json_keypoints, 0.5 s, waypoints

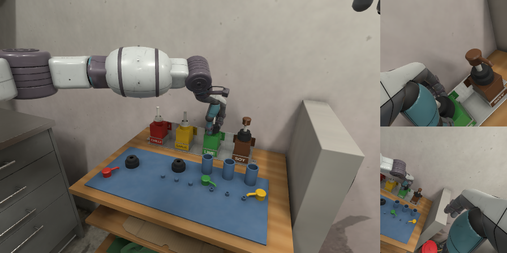R 521 -330 509, 0 0 -100, 100 0 0, 119, tips 21 -14 152, 30 130 154, 6 130 155. L 934 -34 119, 0 2 -100, -100 9 0, 41, tips 22 -26 153, 30 -87 155, 6 -86 154. Camera 255 -270 472, 80 40 -44, 46 -89 2
{"right": {"points": [520.6, -330.5, 628.7, 451.1, -330.0, 508.7, 590.1, -330.0, 508.8], "thumb": [21.3, -13.6, 151.9], "index": [29.9, 129.6, 153.6], "middle": [5.8, 130.3, 154.5]}, "left": {"points": [934.4, -36.7, 238.5, 903.9, -31.3, 118.7, 964.3, -36.7, 118.4], "thumb": [21.8, -25.8, 153.0], "index": [29.8, -87.3, 154.7], "middle": [5.9, -86.3, 154.1]}}

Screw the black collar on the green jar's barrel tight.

{"right": {"points": [520.4, -330.4, 629.0, 450.9, -330.1, 509.0, 589.9, -330.1, 509.0], "thumb": [21.2, -13.5, 151.9], "index": [30.0, 129.5, 153.6]}, "left": {"points": [933.4, -33.7, 241.1, 917.6, -17.1, 121.1, 948.8, -50.5, 121.1], "thumb": [23.7, -52.2, 146.3], "index": [29.1, -68.4, 149.7], "middle": [6.4, -77.5, 151.3]}}
